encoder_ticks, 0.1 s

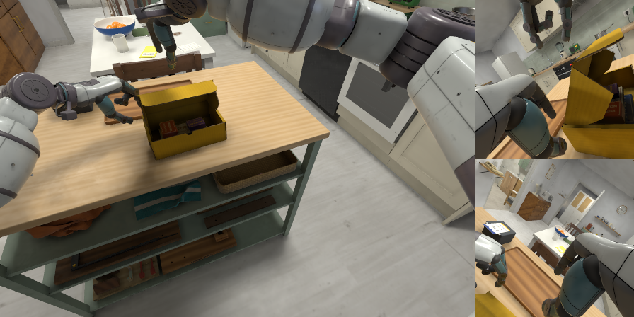R joints 117 42 -78 100 49 -64 51, 890 -114 258, 29 3 -96, 94 20 29, 32, tips 21 22 153, 22 95 154, 8 54 93. L joints 83 28 -43 80 83 -51 -28, 905 19 100, 19 -41 -89, -52 73 -44, 25, tips 22 -26 153, 22 -89 154, 8 -54 93. Torso joints 412. Base. Camera 218 -33 514, 63 -28 -72, -41 -91 0
3379,2531,1159,3180,2606,1319,2624,32,21,22,153,22,95,154,8,54,93,2997,2361,1559,2955,2988,1464,1729,25,22,-26,153,22,-89,154,8,-54,93,412,0,0,2048

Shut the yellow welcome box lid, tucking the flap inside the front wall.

3374,2497,1171,3196,2629,1227,2720,32,21,22,153,22,94,154,8,54,93,3009,2321,1573,2855,3074,1410,1656,25,22,-26,154,22,-89,154,8,-54,93,412,0,0,2048
